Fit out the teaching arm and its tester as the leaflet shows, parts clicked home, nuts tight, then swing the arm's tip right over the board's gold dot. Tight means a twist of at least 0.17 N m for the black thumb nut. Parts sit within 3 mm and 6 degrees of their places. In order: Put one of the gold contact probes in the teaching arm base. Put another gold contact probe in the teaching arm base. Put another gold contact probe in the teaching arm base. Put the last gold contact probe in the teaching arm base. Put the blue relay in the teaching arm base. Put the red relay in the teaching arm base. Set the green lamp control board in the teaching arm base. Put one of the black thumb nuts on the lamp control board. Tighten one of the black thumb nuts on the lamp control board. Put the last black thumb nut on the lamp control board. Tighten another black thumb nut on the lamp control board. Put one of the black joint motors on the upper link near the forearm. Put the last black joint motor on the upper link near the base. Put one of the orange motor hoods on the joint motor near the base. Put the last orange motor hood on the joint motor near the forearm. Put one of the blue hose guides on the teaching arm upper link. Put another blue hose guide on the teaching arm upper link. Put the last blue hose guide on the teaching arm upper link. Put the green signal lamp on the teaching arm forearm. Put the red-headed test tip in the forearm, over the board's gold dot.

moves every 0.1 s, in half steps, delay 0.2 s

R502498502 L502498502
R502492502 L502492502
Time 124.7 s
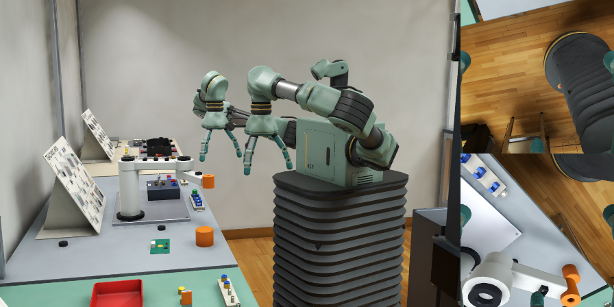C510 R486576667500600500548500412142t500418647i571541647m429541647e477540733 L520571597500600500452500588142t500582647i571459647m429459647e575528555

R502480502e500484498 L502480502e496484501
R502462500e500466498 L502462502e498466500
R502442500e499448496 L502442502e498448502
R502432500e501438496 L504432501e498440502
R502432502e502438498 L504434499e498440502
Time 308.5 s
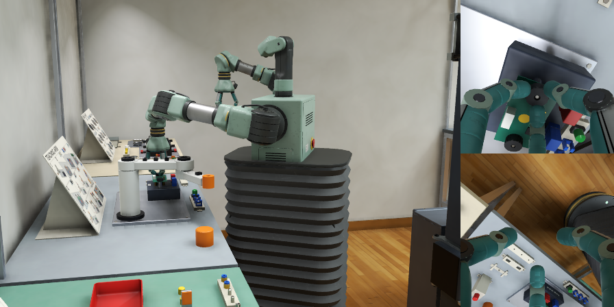C510 R492555834500600499543499410049t500467647i528516646m472516647e557520819 L425607740500600500556500583019t500517647i515492646m484491645e446534674

L505496493500648500500t500491496i491507495m507505496
L503494493500608500500t500497499i497503499m502502499
L503494493500558500500t500501500i501500500m499500500
L501494496498504500500t500502500i501499500m498499500
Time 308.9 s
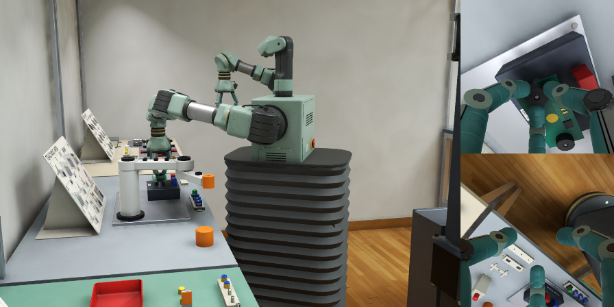C510 R492555834500600499543499410049t500467647i528516646m472516647e557520819 L426607740500600500599500516019t500516646i515491646m484490645e446533673

L501494496498460500500t500503500i502499499m497499500
L501494496500414500500t500504500i503498499m496498500
L501496496500378500500t500507500i505497500m496498501
L502498498500354500500t500505500m498499501
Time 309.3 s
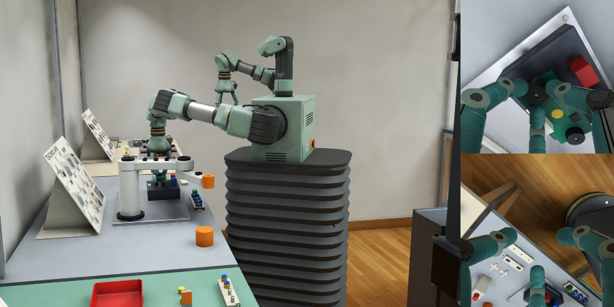C510 R492555833500600499543499410049t500467647i528516646m472516647e557520819 L425607740500600499599500512025t500520647i518490646m481489645e446533674

L504498497500342500500
L504498497500338500500
L504498497500336500500
L503498495500336502500e498516500
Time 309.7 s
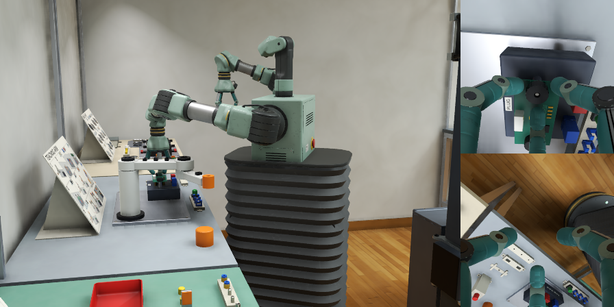C510 R492555833500600499543499410049t500467647i528516646m472516647e557520819 L425607740500600499563500577034t500525647i522487647m478488646e446533674

L501496496500334502500
L501496496500334502500
L502496498500334500500
L501498496500336500500
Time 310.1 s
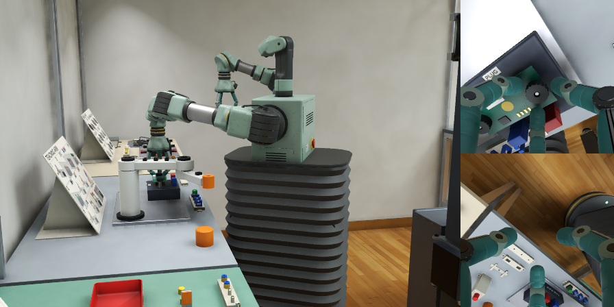C510 R492555833500600499543499410049t500467647i528516646m472516647e557520819 L426607740500600500480501598034t500525647i522487647m478488646e446534673

L503498495500336500500
L501498496500336502500
L502498498500334502500
L502498498500334500500
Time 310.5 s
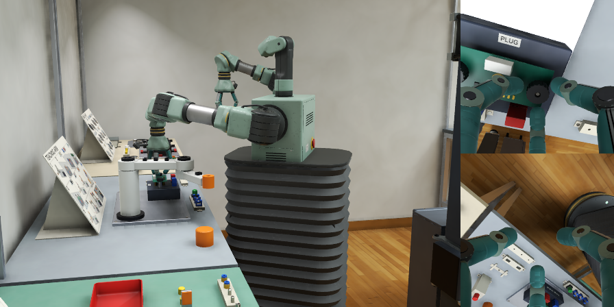C510 R492555834500600499543499410049t500467647i528516646m472516647e557520819 L425607740501600500411501547034t500525647i522487647m478488646e445536673

L504496497500336500500
L504496497500336500500
L503496495500336500500t500499499i499501499
L501498496500334502500t500499500i499501500m501500501
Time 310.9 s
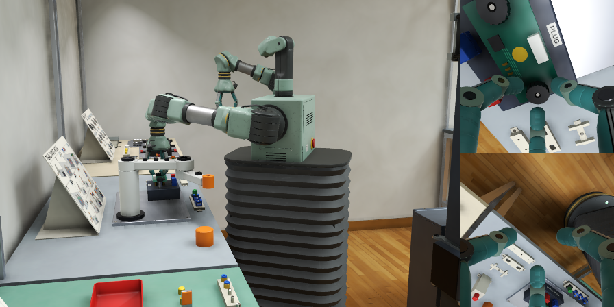C510 R492555833500600499543499410049t500467647i528516646m472516647e557520819 L425607740500600500408500461034t500525647i522487647m478488646e445537672

L501500496500342502500t500495500i496502500m503501500
L502502498500384500500m504502500
Lt500495500i496502500m505503500
L504500497500472500500t500495500i496503500
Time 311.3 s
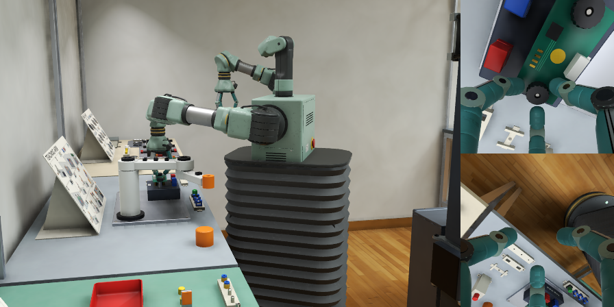C510 R492555833500600499543499410049t500467647i528516646m472516647e557520819 L425607740500600500471500404030t500522647i520489647m480488647e444538672

Lt500495500i496503500m504503500
Lt500500499i496503500m501500500
Lt500497498i497501498m504502498
Lt500493497i493504496m509505496
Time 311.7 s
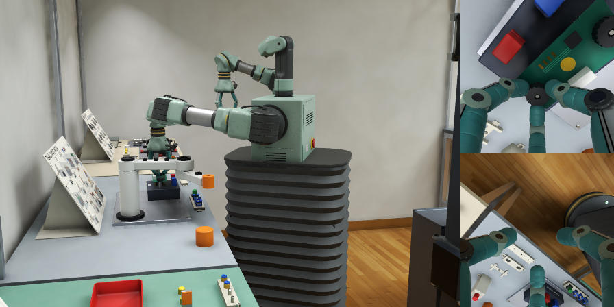C510 R492555833500600499543499410049t500467647i528516646m472516647e557520819 L425607740500600500490500400022t500518647i516491647m483490647e444539672

Lt500488495i488507493m514508492
L501496496502508500500t500488495i487508493m515509492
L502496498502546500500
L502496498500592500500
L502496498500630500500
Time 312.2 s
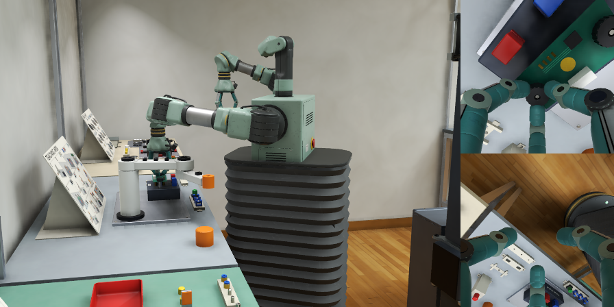C510 R492555833500600499543499410049t500467647i528516646m472516647e557520819 L425608740500600500488500401019t500517646i515491646m484491646e444539672

L504496497500648500500
L504496497500654500500
L504496497500656500500
L504496497500656500500
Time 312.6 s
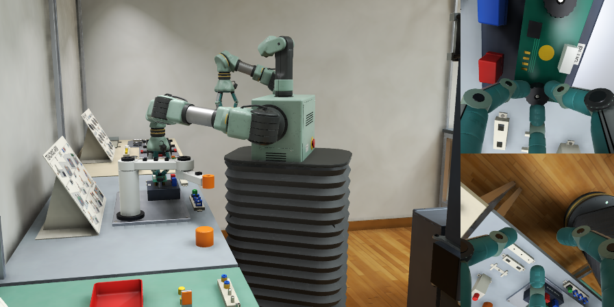C510 R492555833500600499543499410049t500467647i528516646m472516647e557520819 L425608740500600500430500429019t500517646i515491646m484491646e444538672

L504496497500658500500
L504496497500658500500
L504496497500658500500
L504496497500656498500
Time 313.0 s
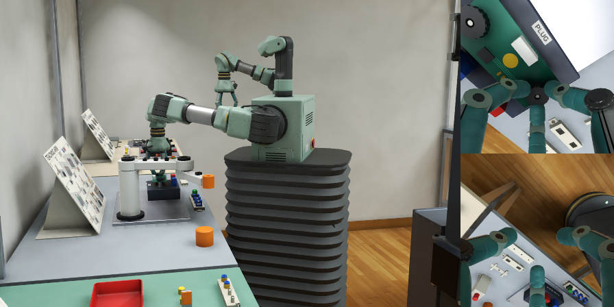C510 R492555833500600499543499410049t500467647i528516646m472516647e557520819 L425608740500600500400500505019t500517646i515492646m485491646e445536673

L504496497500656498500
L504496497500656498500
L504496497502658500500
L504496497502658500500
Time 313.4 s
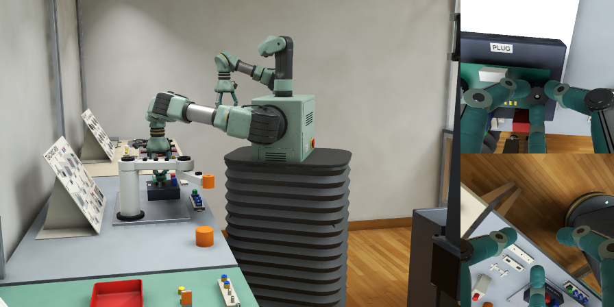C510 R492555833500600499543499410049t500467647i528516646m472516647e557520819 L425608740500600500437501578019t500517646i515492646m485491646e445535673

L503496495502658500500
L503496495500656500500m512509493
L503496495500656500500
L503496495500656500500
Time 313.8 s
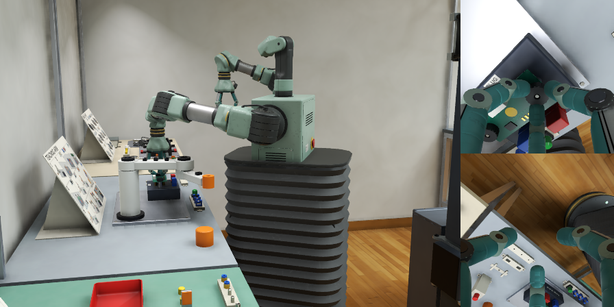C510 R492555833500600499543499410049t500467647i528516646m472516647e557520819 L425608740500600500517500599019t500517646i515492646m485491646e446534673

L503496495500658500500
L503496495500658500500
L503494495500650500500t500491496i490506495m509506495
L503494495500608500500t500497499i497502499m503502499
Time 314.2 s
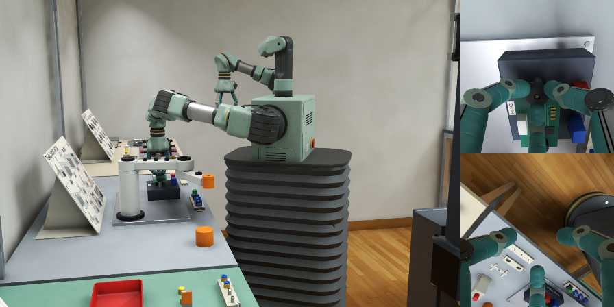C510 R492555834500600499543499410049t500467647i528516646m472516647e557520819 L425608740500600500585500553019t500517646i515491646m485491646e446534674

L503492495500556500500t500501500i501500500m499500500
L503492495500502500500t500502500i502499500m498499500
L503494495500460500500t500503499i503499499m498499499
L502496498500414500500t500504499i503499499m497498499
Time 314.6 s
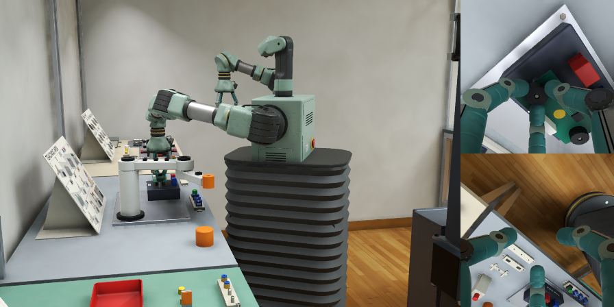C510 R492555834500600499543499410049t500467647i528516646m472516647e557520819 L425607740500600500600500501022t500519647i517490647m483490647e446533674

L502498498500378500500t500506500i504498500m496498500
L502498498500354500500
L502498498500342500500
L501496496500338502500i501499500
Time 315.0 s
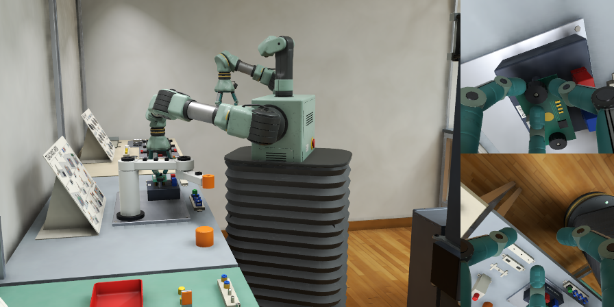C510 R492555833500600499543499410049t500467647i528516646m472516647e557520819 L426607740500600500590500544031t500524646i521489646m480488646e446533674

L501496496500336502500
L503496495500336500500e498516502
L503498495500334500500
L501498496500334500500
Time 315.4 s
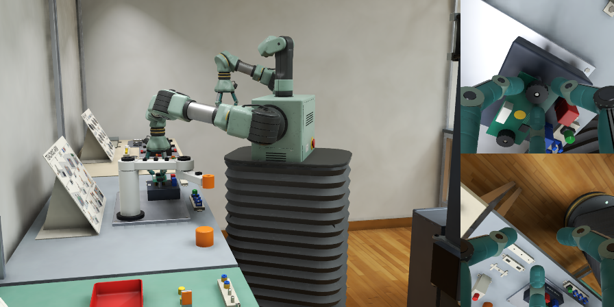C510 R492555833500600499543499410049t500467647i528516646m472516647e557520819 L425607740500600500524500597034t500525646i522488646m479488646e446533674

L502498498500334500500
L502498498500336500500
L504498497500336500500
L503498495500336500500
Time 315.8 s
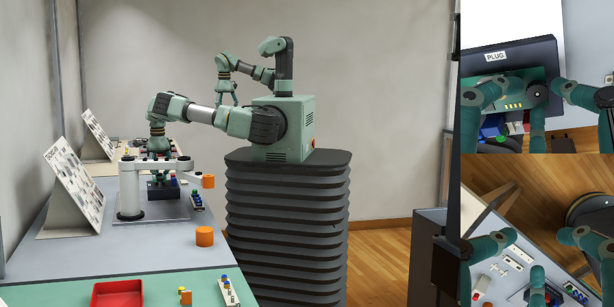C510 R492555833500600499543499410049t500467647i528516646m472516647e557520819 L425607740501600500440500580034t500525646i522488646m479488646e445535673

L501498496500336500500
L501498496500334500500
L502496498500334500500
L504496497500334500500
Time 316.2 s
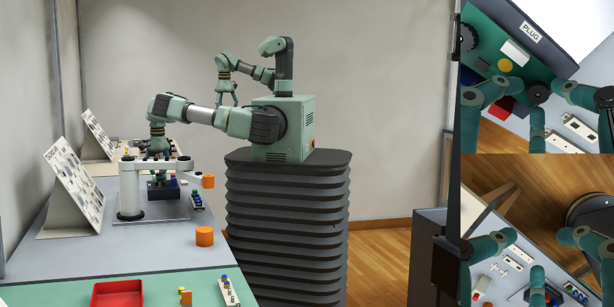C510 R492555833500600499543499410049t500467647i528516646m472516647e557520819 L425607740500600500400500504034t500525646i522488646m479488646e445536672

L502496498500336500500i499500500m501500500
L503498495500336500500t500496499i495503498m505503498
L501500496500344500500t500497500i497501500m502501500
L503500495500384500500t500496500i497502500m503502500
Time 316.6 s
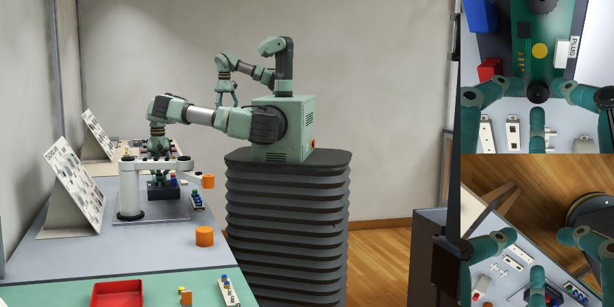C510 R492555833500600499543499410049t500467647i528516646m472516647e557520819 L425607740500600501434501425033t500525646i522488646m479488646e445537672

L504500497500432500500t500497501i498501501m502501501
L502500498t500496501i497502501m503502501
Lt500495500i496502500m501501500
Lt500494500i496503500m499500500
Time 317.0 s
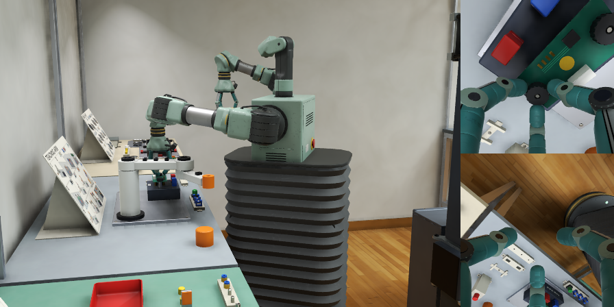C510 R492555833500600499543499410049t500467647i528516646m472516647e557520819 L425607740500600500488500401025t500521647i518490646m482490646e444538672

Lt500498499i499501499m501501499
Lt500495497i494503497m507504497
Lt500491495i489506494m513508494
Li490506495m511507495
hold
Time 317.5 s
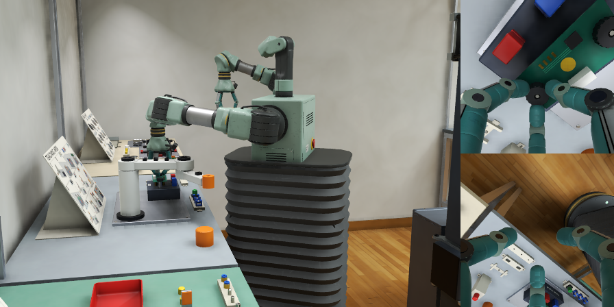C510 R492555833500600499543499410049t500467647i528516646m472516647e557520819 L425607740500600500490500400021t500518647i516491646m484490646e444538672

L503496495500524500500t500489495i488507494m512507494
L503496495500570500500i487507493m513508493
L504498497500612500500t500488495
L502498498500638500500i487508493m514508493
L502496498500648500500i487509493m515507493
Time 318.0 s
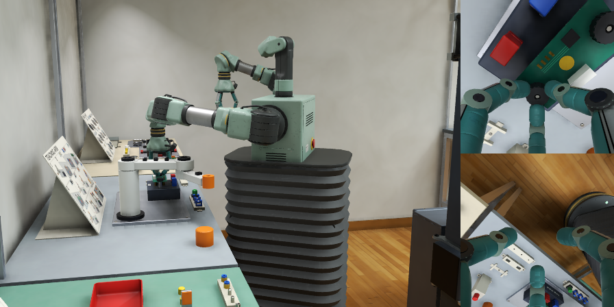C510 R492555833500600499543499410049t500467647i528516646m472516647e557520819 L425608740500600500479500402019t500517646i514491646m484491646e444538672

L502496498500652500500t500487494i486510492m517508492
L502496498500654500500t500486493i485511491m519508490
L502496498500654500500
L504496497502648500500
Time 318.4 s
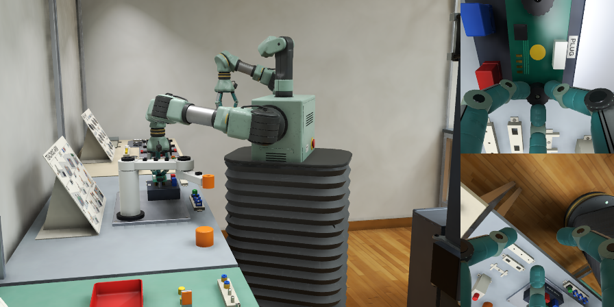C510 R492554833500600499543499410049t500467647i528516646m472516647e557520819 L425608740500600500418500443019t500517646i514491646m484492646e445537672

L504496497502634500500
L504496497500622500500
L504496497500614500500
L504496497500612500500
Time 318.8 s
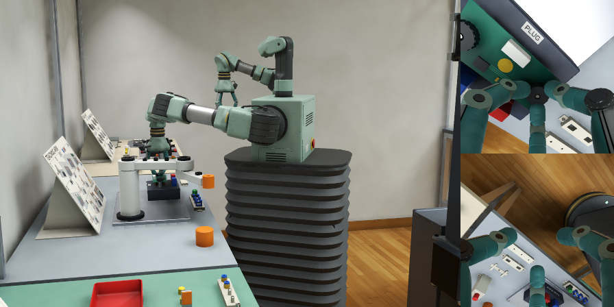C510 R492555833500600499543499410049t500467647i528516646m472516647e557520819 L425608740500600500402500520019t500517646i514491646m484492646e445536673

L504496497500610500500
L504496497500610500500
L504496497500610500500i485512490
L506496497500610500500
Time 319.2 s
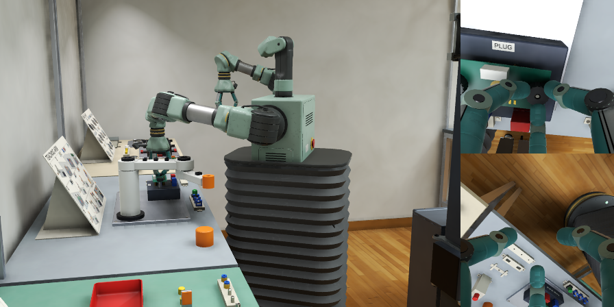C510 R492555833500600499543499410049t500467647i528516646m472516647e557520819 L425608740500600500431500572018t500517646i514491646m484492646e445535673

L506496497500610500500i487514490m520505490
L506496497500610500500
L506496497500610498500i489517491m521503490
L505496495500610498500
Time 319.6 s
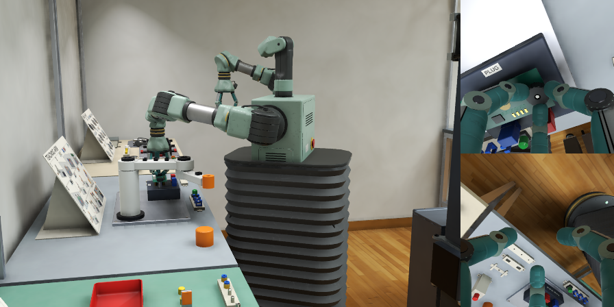C510 R492555834500600499543499410049t500467647i528516646m472516647e557520819 L425608740500600500483500599018t500517646i512489646m483494646e446534673

L501496496500610500500i489520491m520499492
L499496496500610500500i490523490m519496493
L499498496500610500500t499486493i492525490m519494493
L500498498502592500500t500493497i495513496m508499497
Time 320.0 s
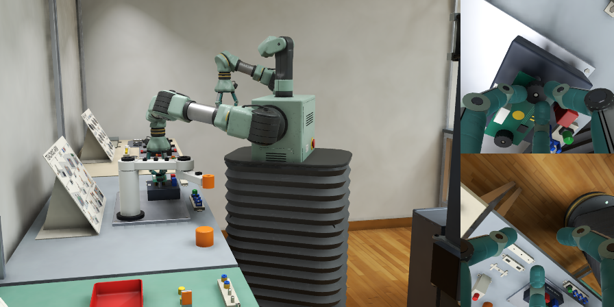C510 R492554833500600499543499410049t500467647i528516646m472516647e557520819 L426607740500600499540500592018t500517646i511485646m485498645e446534674

L500500500t500501501i501499501m497502501
L504504501500516500500t500505502i503495501m495502501
L506504499500478500500t500507501i505494501m495501501
L506504499500440500500t500504501i502498500m497502500
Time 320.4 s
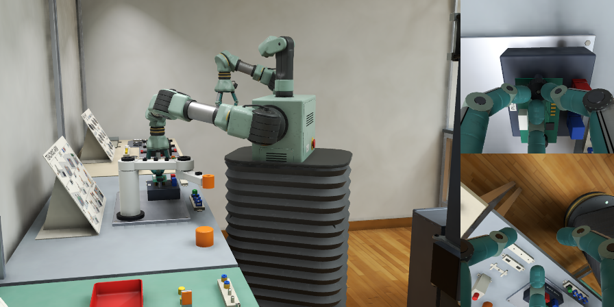C510 R492554833500600499543499410049t500467647i528516646m472516647e557520819 L425606740500600500579500561011t500514645i509489645m489493644e446533674

L506504497500404500500t500505501i502499500m496502500
L506504497500402500500t500503501i501508501m501499502
L504504497500428500500t500502501m501499502
L504504497t500502501i499507501m497496502
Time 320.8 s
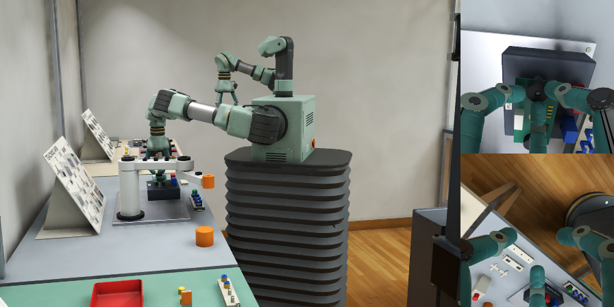C510 R492555834500600499543499410049t500467647i528516646m472516647e557520819 L425606740500600499565501576020t500518645i513484646m486493644e446533674

Lt500499500i498504499m501500500
Lt500495498i494505496m504503498
Lm505503498
hold
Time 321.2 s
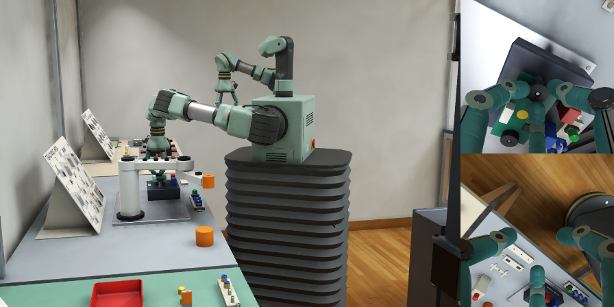C510 R492554833500600499543499410049t500467647i528516646m472516647e557520819 L425607740500600499539501592020t500520646i514490647m486492645e446533674

hold
L504504497502520500500
L504504497502542500500
L504504497502560500500
L504502497500570498500
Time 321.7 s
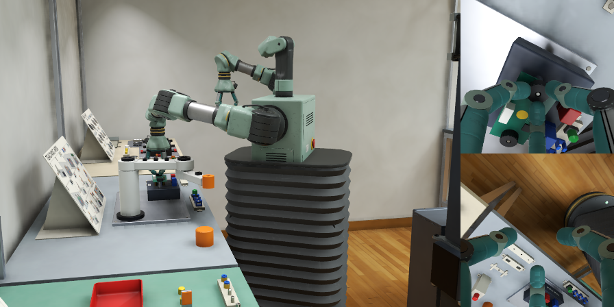C510 R492555833500600499543499410049t500467647i528516646m472516647e557520819 L425607740500600499540501592017t500518646i513491646m487492645e446533674

L504504497500572498500m506500498
L504504499500570500500i497507497
L504504499500552500500i498508498m506498499
Lm506497499
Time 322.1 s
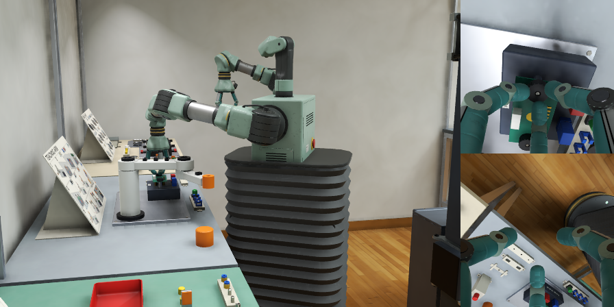C510 R492554833500600499543499410049t500467647i528516646m472516647e557520819 L425607740500600500568500573017t500518645i512489646m486495645e446533674

Li499509498
Lm506497499
Li497505498m504501499
Lt500498499i496505498m505501499
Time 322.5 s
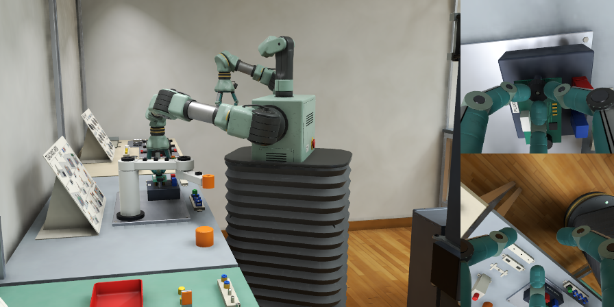C510 R492554833500600499543499410049t500467647i528516646m472516647e557520819 L425606740500600499583501556015t500517645i511490645m487494644e446533674

Lt500498499m505502498
L506506497500498500500t500501500i499503499m502500499
L506504497500492500500t500506501i506499501m496496501
L506504497500474500500t500509502i510496502m491493502
L506502497502450498500t500508502i511496502m490493503
L504500497502414500500i510496502m492495502
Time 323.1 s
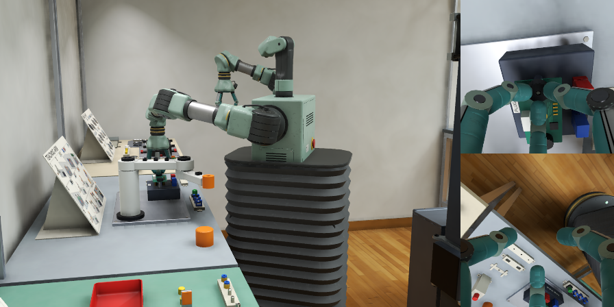C510 R492555833500600499543499410049t500467647i528516646m472516647e557520819 L425606740499600499582501557015t500517645i512491644m487494644e446533674

L501496496502380500500i504498501m497498501
L501496496500356500500i501500500
L501498496500346500500i499500500
L502498498500342500500e500516502
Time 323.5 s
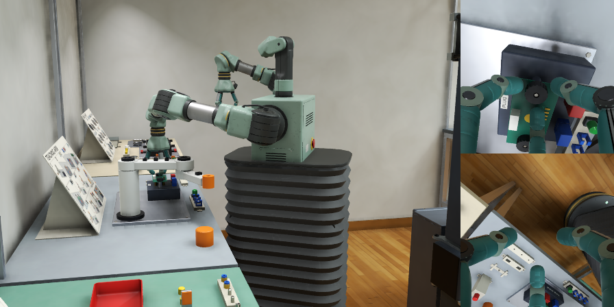C510 R492555834500600499543499410049t500467647i528516646m472516647e557520819 L425607740500600500556500583035t500525647i523487647m478487647e446533674

L504498497500340500500
L503498495500340500500
L503496495500340500500
L501498496500340500500
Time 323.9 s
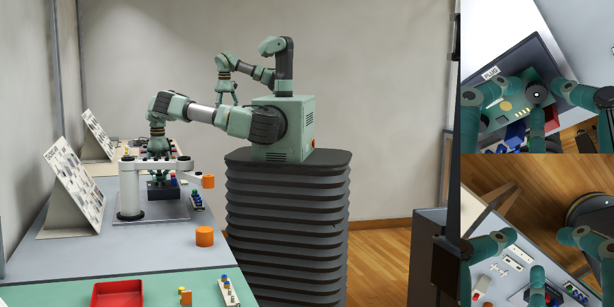C510 R492555834500600499543499410049t500467647i528516646m472516647e557520819 L425607740500600500476500597035t500525647i522487647m478487647e446534673

L502496498500338500500
L502498498500338500500
L502498498500338500500
L501498496500340500500
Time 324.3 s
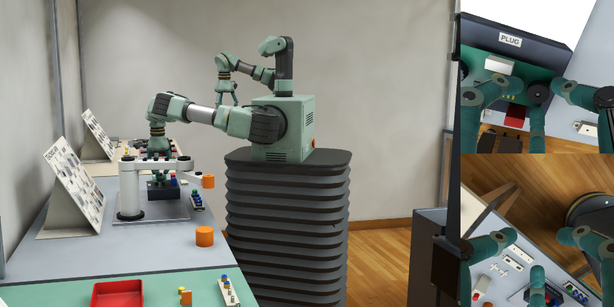C510 R492555833500600499543499410049t500467647i528516646m472516647e557520819 L426607740501600500410500545035t500525647i522487647m478487647e445535673

L503498495500340500500t500499500m501501500
L503498495500340500500t500496499i495503498m506503498
L504498497500348500500t500497500i497502500m503502500
L502500498500388500500t500495500i497502500m504502500
